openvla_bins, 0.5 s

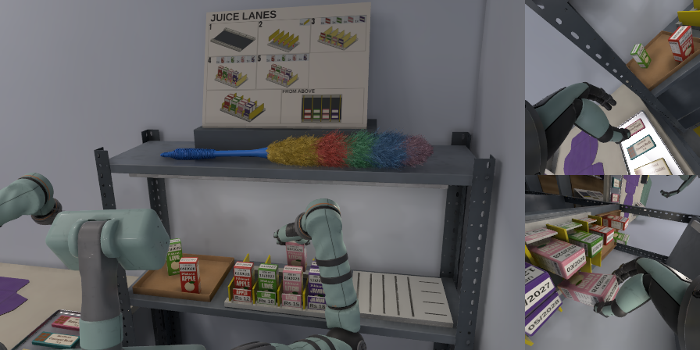R 85 174 1123, 26 36 89, -96 1 28, 43, tips 14 10 104, 17 66 105, 3 65 105. L -467 180 1064, 4 96 28, -12 29 -95, 48, tips 12 -9 104, 17 -70 105, 4 -70 105. Base. Camera 648, -4 -96 -29

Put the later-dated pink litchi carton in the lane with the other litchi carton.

126 134 132 121 126 122 87 128 128 128 128 128 128 128 128 128 128 128 128 128 128 128 151 128 128 128 128 128 128 128 128 128 128 128 128
